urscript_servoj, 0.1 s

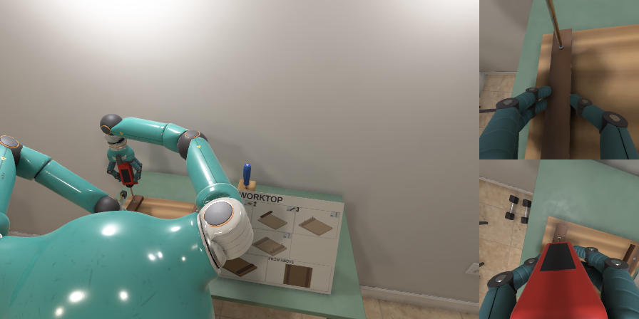R joints 102 18 -73 60 -92 90 -27, 536 54 171, 4 -1 -100, -2 -100 1, 35, tips 0 -26 144, 12 26 146, -12 27 146. L joints 106 38 -118 120 -141 65 15, 450 82 40, 56 0 -83, -31 -92 -22, 28, tips 0 23 145, 12 -20 147, -12 -24 146. Torso joints 469. Base. Camera -359 -167 886, 78 -18 -60, -20 -98 3
servoj([1.7790, 0.3190, -1.2758, 1.0424, -1.6137, 1.5632, -0.4659]) # right
rq_move(184) # right
set_thumb([0.000, -0.026, 0.144]) # right
set_index([0.012, 0.026, 0.146]) # right
set_middle([-0.012, 0.027, 0.146]) # right
servoj([1.8450, 0.6557, -2.0615, 2.0929, -2.4683, 1.1373, 0.2638]) # left
rq_move(198) # left
set_thumb([0.000, 0.023, 0.145]) # left
set_index([0.012, -0.020, 0.147]) # left
set_middle([-0.012, -0.024, 0.146]) # left
set_torso([0.469])
set_base([0.000, 0.000, 0.0000])

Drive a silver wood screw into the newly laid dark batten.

servoj([1.7674, 0.3164, -1.2845, 1.0436, -1.6215, 1.5521, -0.4566]) # right
rq_move(214) # right
set_thumb([0.000, 0.008, 0.129]) # right
set_index([0.012, -0.002, 0.136]) # right
set_middle([-0.012, 0.000, 0.137]) # right
servoj([1.8447, 0.6535, -2.0645, 2.0863, -2.4641, 1.1328, 0.2575]) # left
rq_move(228) # left
set_thumb([0.000, 0.011, 0.142]) # left
set_index([0.012, -0.005, 0.141]) # left
set_middle([-0.012, -0.012, 0.143]) # left
set_torso([0.468])
set_base([0.000, 0.000, -0.0002])
